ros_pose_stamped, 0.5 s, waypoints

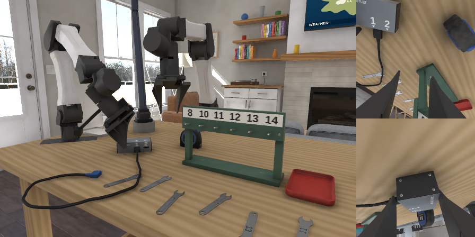R 273 -114 32, 4 61 -80, -100 9 2, 66. L 331 26 139, 26 -4 -97, 11 99 -1, 49. Camera 1012 -165 236, -94 30 -17, 31 95 0
right_pose: {position: {x: 0.2728, y: -0.1143, z: 0.0321}, orientation: {x: -0.636, y: 0.703, z: 0.223, w: 0.230}}
right_gripper: {position: 0.0663}
left_pose: {position: {x: 0.3310, y: 0.0263, z: 0.1387}, orientation: {x: 0.055, y: 0.990, z: -0.011, w: 0.130}}
left_gripper: {position: 0.0492}

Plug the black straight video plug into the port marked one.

right_pose: {position: {x: 0.2728, y: -0.1158, z: 0.0296}, orientation: {x: -0.656, y: 0.724, z: 0.152, w: 0.148}}
left_pose: {position: {x: 0.3258, y: 0.0342, z: 0.1418}, orientation: {x: 0.066, y: 0.991, z: -0.004, w: 0.120}}
